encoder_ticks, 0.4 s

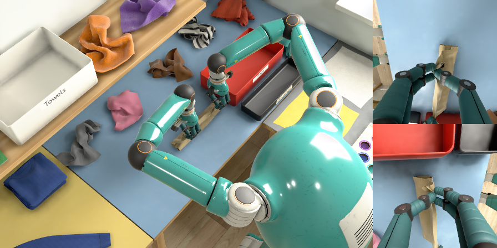R joints 121 67 -91 110 -79 77 67, 479 -159 80, -4 0 -100, -100 -1 4, 0, tips 0 -6 144, 12 6 146, -12 4 145. L joints 123 46 -87 100 -79 80 80, 476 24 86, -3 -1 -100, 100 1 -3, 0, tips 0 6 143, 12 -7 145, -12 -7 145. Torso joints 362. Base. Camera -223 768 1614, 39 -41 -82, -76 -65 -4
3425,2814,1012,3305,1145,2929,2809,0,0,-6,144,12,6,146,-12,4,145,3451,2575,1057,3190,1146,2953,2958,0,0,6,143,12,-7,145,-12,-7,145,362,0,0,2048

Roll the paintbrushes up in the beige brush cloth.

3408,2820,1004,3342,1122,2910,2838,0,0,1,141,12,0,143,-12,0,143,3447,2577,1032,3228,1132,2922,2988,0,0,1,141,12,-2,143,-12,-2,143,362,0,0,2048
